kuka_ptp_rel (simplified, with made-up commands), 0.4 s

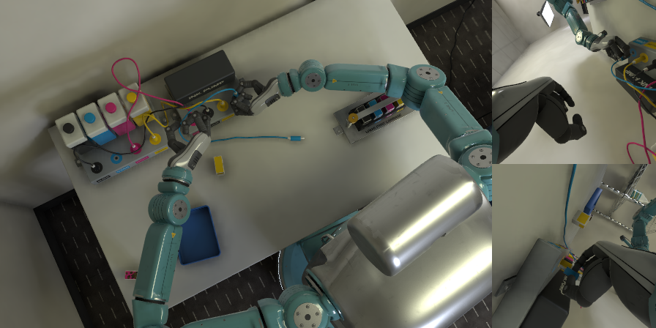R joints 62 24 -66 83 -77 23 50, 609 45 81, 82 48 -30, -51 86 -2, 2, tips 19 34 107, 19 57 107, 7 46 63. L joints 108 73 -101 119 -49 3 67, 575 202 279, 95 -18 -26, 14 97 -18, 10, tips 17 -29 106, 17 -65 108, 7 -43 74. Torso joints 258. Base. Camera 227 271 1407, 15 -11 -98, -59 -81 0

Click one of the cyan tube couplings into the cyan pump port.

R: PTP_REL {A1 -0.93, A2 0.83, A3 0.26, A4 0.93, A5 -0.29, A6 -0.49, A7 -1.57}
R: GRIP(0.5)
L: PTP_REL {A1 -0.05, A2 0.00, A3 0.05, A4 -0.01, A5 0.01, A6 0.01, A7 -0.02}
L: GRIP(10.3)
